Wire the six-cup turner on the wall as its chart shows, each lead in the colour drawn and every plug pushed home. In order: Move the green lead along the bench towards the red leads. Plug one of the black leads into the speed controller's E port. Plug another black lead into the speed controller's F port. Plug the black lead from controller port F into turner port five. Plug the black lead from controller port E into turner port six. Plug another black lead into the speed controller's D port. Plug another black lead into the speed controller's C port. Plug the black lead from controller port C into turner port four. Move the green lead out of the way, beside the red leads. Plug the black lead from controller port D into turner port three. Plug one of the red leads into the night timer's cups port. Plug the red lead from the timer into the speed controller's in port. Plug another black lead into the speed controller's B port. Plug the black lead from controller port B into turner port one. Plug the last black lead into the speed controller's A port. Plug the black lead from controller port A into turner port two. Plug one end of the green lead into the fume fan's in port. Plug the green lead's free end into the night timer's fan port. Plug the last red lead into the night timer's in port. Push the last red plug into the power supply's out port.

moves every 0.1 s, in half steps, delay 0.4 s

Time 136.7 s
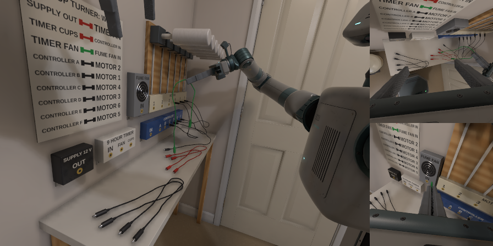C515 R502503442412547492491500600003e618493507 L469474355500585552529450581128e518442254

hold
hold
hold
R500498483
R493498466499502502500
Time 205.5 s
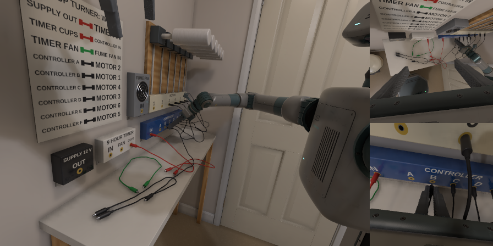C515 R484572490434571523533500594011e607521508 L469474355500585552529450582128e518442254

R478498507e486502497 Le496500505
R495496502
R505496498
R508496496
hold
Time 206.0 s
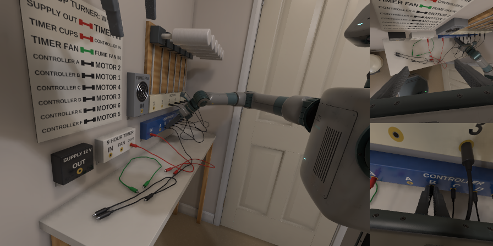C515 R481572491435572523533500594011e603520507 L470474354500585552529450581128e518443255

hold
hold
hold
hold
R501496496
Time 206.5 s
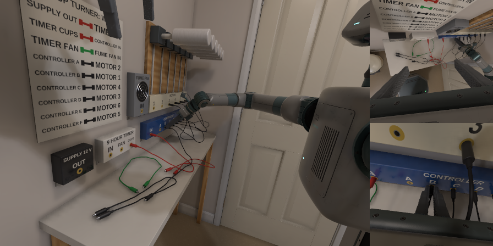C515 R481572491434571524534500594011e604521508 L469474355500585552529450582128e518442254

R501498498500500500512
hold
R501498498
hold
R505494498
R529474489500498500500
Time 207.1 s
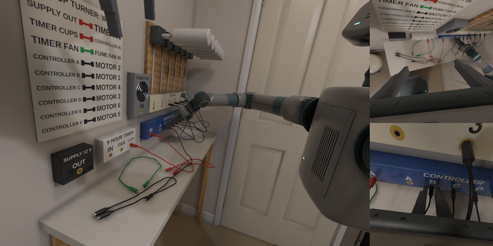C515 R481572491434571524534500594023e604521508 L469474355500585552529450582128e518442254

R556452475500492500500
R567440443500478500500
R560446409500462500500
R535466372500452500500e516486503
R510486346500448500503e479492499
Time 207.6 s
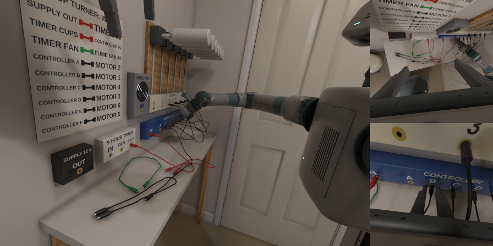C515 R484569490433571523532500595023e608520508 L469474355500585552529450582128e518442254

R493498330500448500500e449496495
R487504323500448500500e433500491
R489504322498448499500e422502487
R491502323498446499500e415502482
R491502323498446499500e408502478
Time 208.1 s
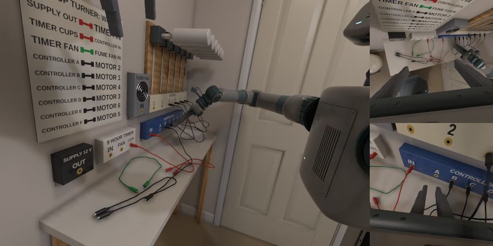C515 R491562468430571504506500600026e613517509 L470474355500585552529450582128e518442254

R490502325499446502500e402502471
R490504325499448502500e396502465
R490504326500448500500e390500457
R490504326498448499500e385500448
R491510329498448499500e387504443
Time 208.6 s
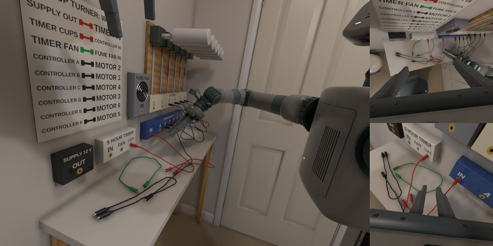C515 R489563431433571478468500595026e597517506 L469474355500585552529450582128e518442254

R493532340497446501500e396514440
R497558361499444502500e409534440
R499584402499450502500e436550454
R500598441499460502500e462562469
R503596473497476501500e480560478
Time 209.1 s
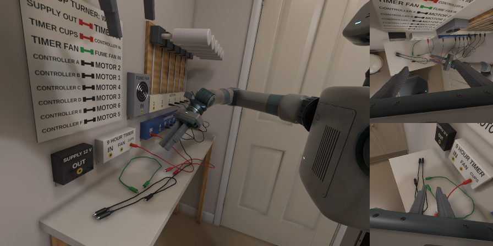C515 R486566392448571452432500574026e570517494 L469474354500585552529450582128e518442254

R504580489498486499500
R503552497500494500500
hold
hold
hold
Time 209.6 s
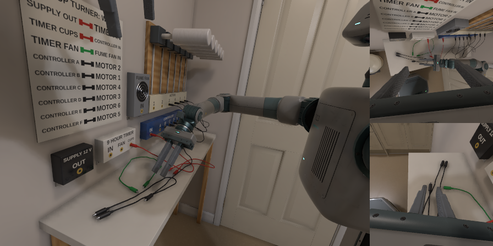C515 R485583378462571440416500554026e561526487 L469474354500585552529450581128e518442254

hold
hold
hold
R504498501
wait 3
R490506480
R477516462
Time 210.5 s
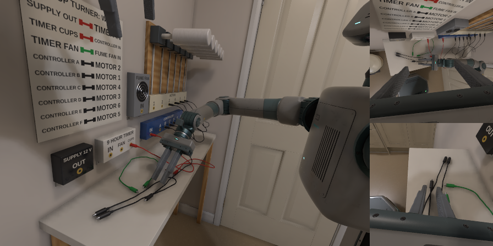C515 R485588378463571440415500552026e561530486 L469474354500585552529450581128e518442254

R471528451
R473534456
R483536471
R495532485
R499520496
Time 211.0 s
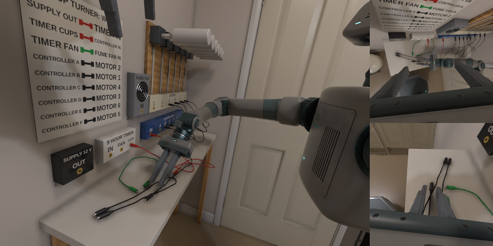C515 R483591374464571439414500552026e557532483 L469474354500585552529450581128e518442254

hold
hold
hold
R503498499500502500474
hold
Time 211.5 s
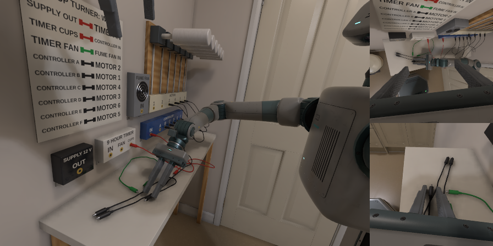C515 R480596370463571440415500552026e554536479 L469474354500585552529450581128e518442254

hold
hold
hold
hold
R502474501
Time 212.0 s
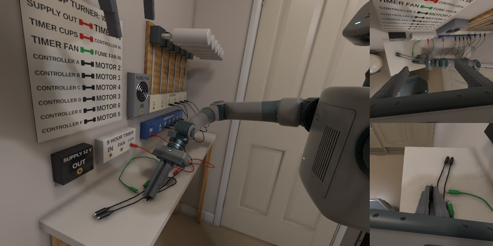C515 R480597370463571440415500553011e554536479 L469474354500585552529450581128e518442254

R502450501e496464505
R502426501
R504424499
R503444499500498500500
R503468499
hold
R502496501
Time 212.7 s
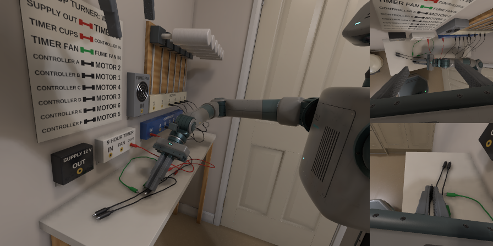C515 R480589370463571440415500553010e554532480 L469474354500585552529450581128e518442254

hold
hold
R502470501500506500500
R503440503500512500500
R503404516500528500500
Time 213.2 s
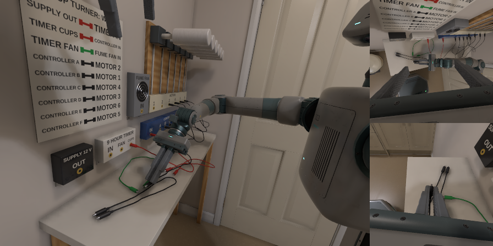C515 R480583370463571440415500552010e553528480 L469474354500585552529450581128e518442254

R502388537500544500500
R504392578500558500500e537436534
R504406614500566500500e555444547
R507420642500570500500e568454554
R508428656500570500500e571460551
R508432662500570500500e569456544
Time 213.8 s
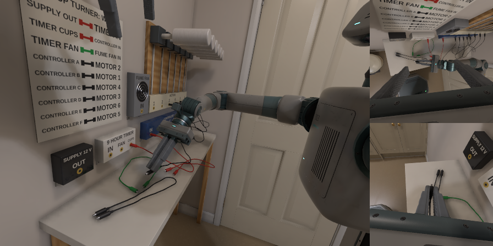C515 R480571372456571445422500563010e554521482 L469474354500585552529450581128e518442254

R510434663502570501500
R510434663503570499500
R510434663503570499500
R510434663501570498500e545460518
R509438658501568498500e538460513
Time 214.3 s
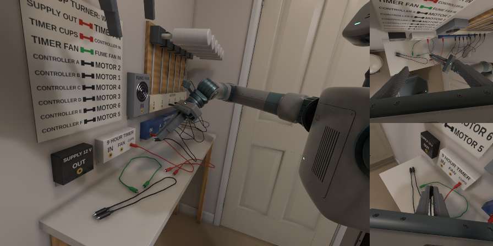C515 R481552404434571475466501594010e571509494 L469474354500585552529450581128e518442254

R496448647501562498500e526468509
R484462628501552498500e508480501
R466486594503536499500e492498497
R457504561502520501500e482506491
R464512530
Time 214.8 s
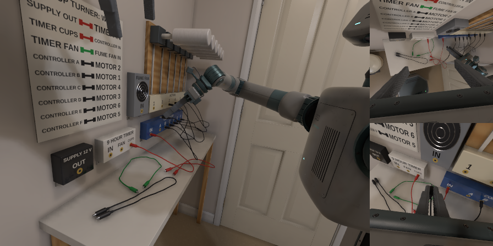C515 R483539437430571510515501599010e581501498 L469474354500585552529450581128e518442254

R481506512
hold
hold
hold
hold
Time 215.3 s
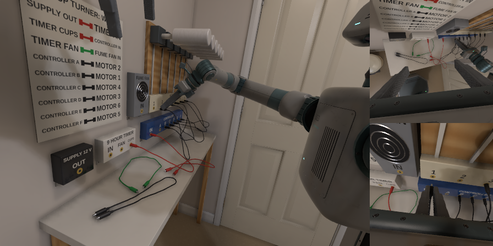C515 R476537453434571524534500594010e580500497 L469474354500585552529450582128e518442254

hold
hold
R501498496
hold
hold
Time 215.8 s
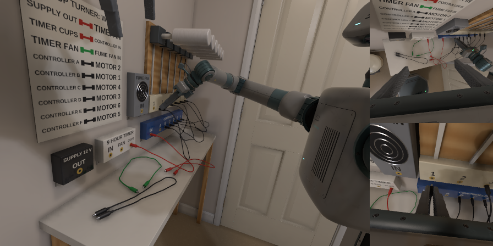C515 R475537454434571524534500594010e579501497 L469474354500585552529450581128e518442254

hold
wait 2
R492498504500502500500
R483496507
R478498509
R476496508
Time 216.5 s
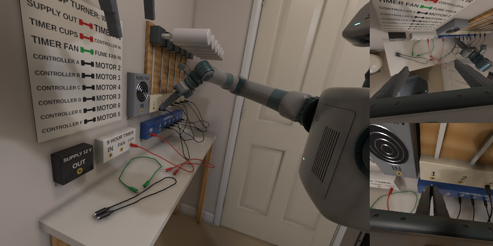C515 R475537454434571524534500594010e579501497 L469474354500585552529450581128e518442254

R476498508
R475496510
R473498510
R470498513
R473498511
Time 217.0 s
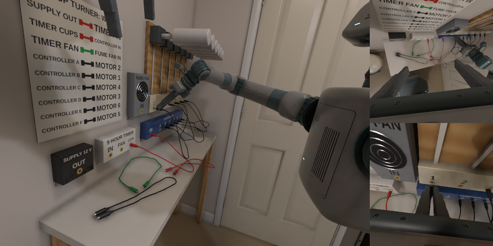C515 R471537455434571525535500594010e577501496 L469474354500585552529450581128e518442254

hold
R494498504
R504498499
R507498498
hold
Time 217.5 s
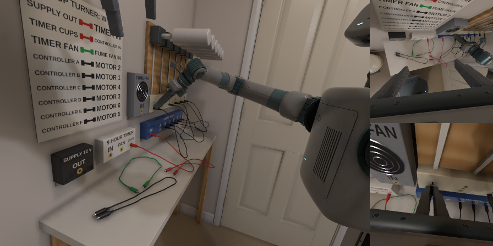C515 R468537456436573524535500594010e575501495 L470474354500585552529450581128e518442254

hold
hold
hold
hold
R503498499
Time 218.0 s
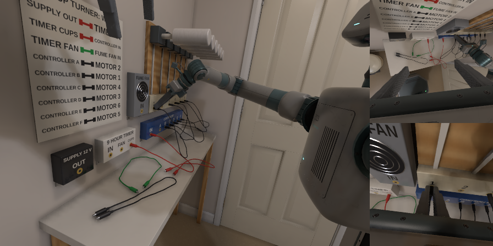C515 R468537456434571524535500594010e575502496 L469474355500585552529450582128e518442254

R501498498500500500513
hold
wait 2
R507496498
R534484489501498498500e513484505
R566468477499494497500
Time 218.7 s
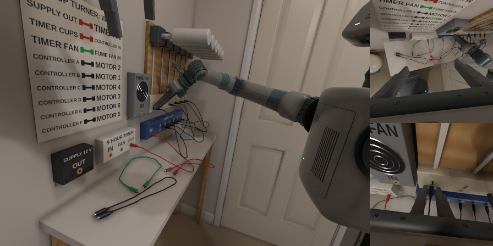C515 R468537456434571525535500594023e575502496 L469474354500585552529450581128e518442254

R598458456498482495500
R613464438496470492500
R600496410497458490500
R571532385498454489490e509506505
R532562367498452487500e467510486
R502576358500454487500
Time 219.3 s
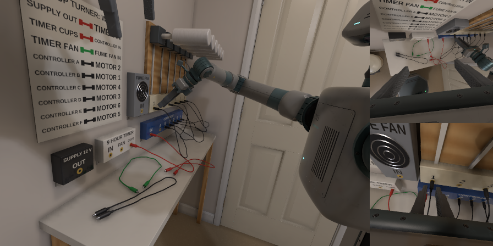C515 R476533453434572522532500595023e580499497 L469474354500585552529450581128e518442254

R486580355500454487500
R480580355500456487500
R478580358500456487500
R478582360501456490500e403536438
R476582360501456490500e408538437
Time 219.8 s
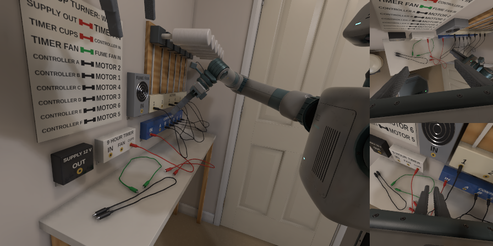C515 R489539430436577501501500600013e581499498 L469474355500585552529450582128e518442254

R472580363503456491500e405538426
R467582367503456491500e407546420
R459584371503456491500e412546418
R452584379503458491500
R447584388505460493500
